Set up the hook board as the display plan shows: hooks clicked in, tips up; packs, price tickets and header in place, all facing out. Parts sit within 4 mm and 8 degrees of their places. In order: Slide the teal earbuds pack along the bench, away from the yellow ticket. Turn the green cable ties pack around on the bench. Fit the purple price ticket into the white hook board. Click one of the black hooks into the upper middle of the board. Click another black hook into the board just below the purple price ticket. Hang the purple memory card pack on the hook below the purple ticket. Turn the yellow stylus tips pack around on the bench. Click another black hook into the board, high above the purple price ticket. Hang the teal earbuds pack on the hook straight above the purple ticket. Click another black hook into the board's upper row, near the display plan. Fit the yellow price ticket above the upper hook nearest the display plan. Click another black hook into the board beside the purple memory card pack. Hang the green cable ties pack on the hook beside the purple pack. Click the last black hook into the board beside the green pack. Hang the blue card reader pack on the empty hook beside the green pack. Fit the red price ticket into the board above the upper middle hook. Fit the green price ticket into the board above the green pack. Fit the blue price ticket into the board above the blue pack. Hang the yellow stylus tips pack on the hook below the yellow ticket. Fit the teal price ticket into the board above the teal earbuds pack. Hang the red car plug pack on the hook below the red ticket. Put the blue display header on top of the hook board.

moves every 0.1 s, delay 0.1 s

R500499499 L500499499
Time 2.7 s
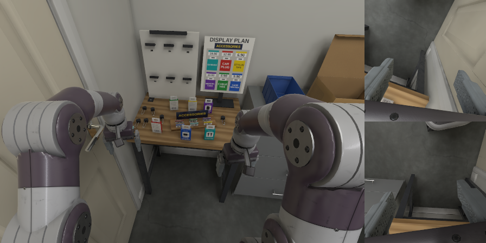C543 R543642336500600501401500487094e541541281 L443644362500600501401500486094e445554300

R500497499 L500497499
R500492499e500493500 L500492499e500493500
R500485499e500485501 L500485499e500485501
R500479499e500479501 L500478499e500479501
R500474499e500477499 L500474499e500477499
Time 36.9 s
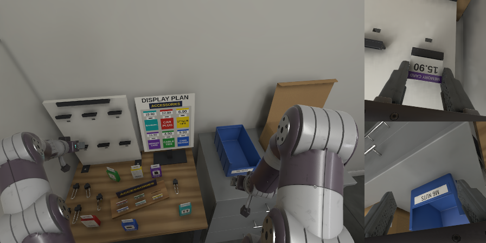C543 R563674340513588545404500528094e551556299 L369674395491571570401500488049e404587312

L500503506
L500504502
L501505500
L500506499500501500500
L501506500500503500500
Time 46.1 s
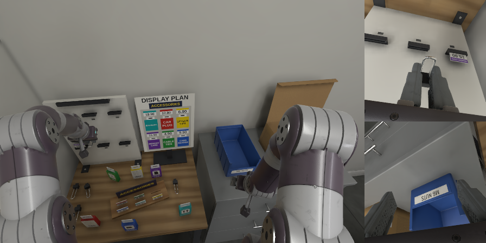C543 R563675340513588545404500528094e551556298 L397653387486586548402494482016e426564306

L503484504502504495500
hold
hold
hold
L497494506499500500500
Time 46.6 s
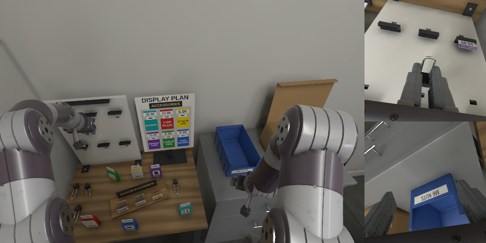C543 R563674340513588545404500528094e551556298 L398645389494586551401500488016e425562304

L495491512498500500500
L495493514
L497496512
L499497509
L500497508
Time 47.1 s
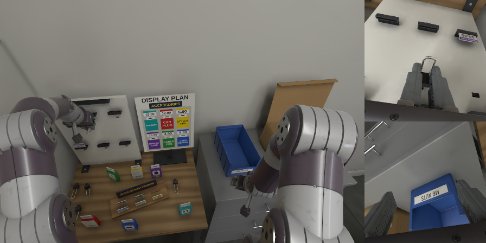C543 R563675339513588545404500528094e551556298 L396643394494587549401500488016e424565307

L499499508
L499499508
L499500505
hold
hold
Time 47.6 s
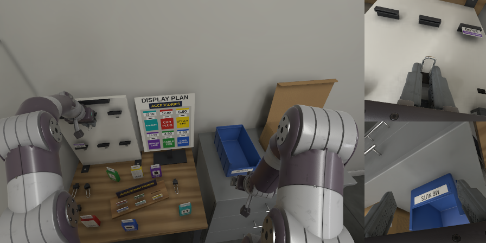C543 R563674340513588545404500528094e551556298 L396642398494587549401500488016e424568310

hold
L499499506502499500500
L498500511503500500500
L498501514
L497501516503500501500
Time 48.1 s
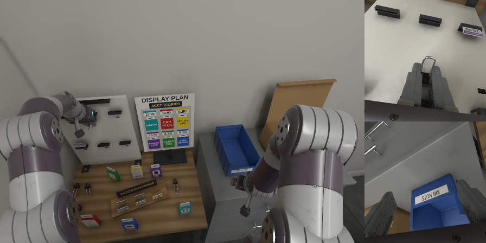C542 R562674340513588546404500528094e550556300 L396642401494587549401501488016e423570313

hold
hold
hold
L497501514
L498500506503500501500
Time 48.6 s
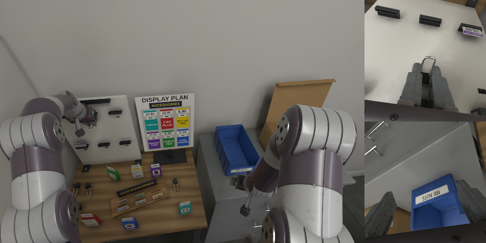C542 R562674341513588546404500528094e550556302 L396642402494587549401500488016e423571315

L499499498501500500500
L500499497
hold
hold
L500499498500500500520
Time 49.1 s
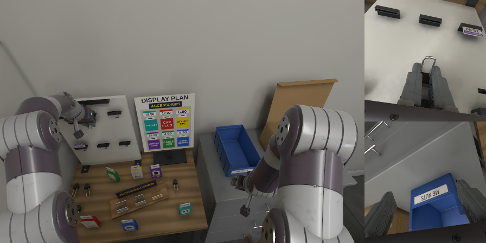C543 R563675340513588545404500528094e551556298 L396642398494587549401500488016e424568309

hold
hold
hold
L501497498
L501487492
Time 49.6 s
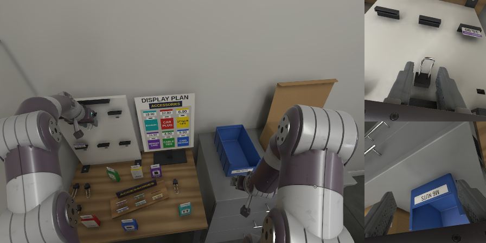C543 R563674339513588545404500528094e551556298 L396642398494587549401500487036e424568310

L501478483500499502500
L497481468500496507500
L492493455499494511500
L487513449500495511500
L485531450501497508500
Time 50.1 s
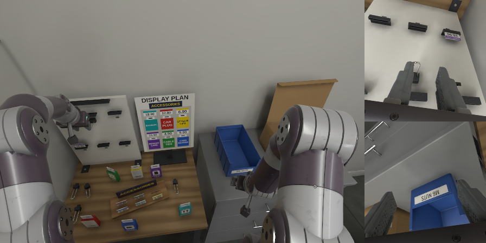C543 R563674339513588545404500528094e551556298 L394637384482585549402490482036e427558300

L484545454502498506500
L484551459502498505500
L484553461502498505500e482515506
L483552461501498505500e479519509
L482553460500497505500e477524511
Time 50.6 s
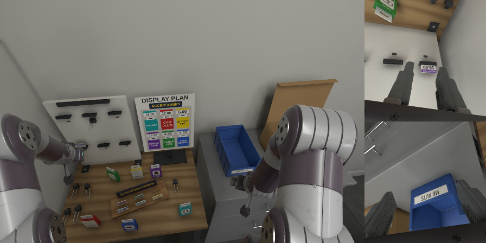C543 R563675340513588545404500528094e551556299 L385662363472581551404481478036e423559296

L484554459499497504500e475530511
L486554460498498502500e471535509
L487554461498499499500e467538506
L489555463499503494500
L492555464501506489500
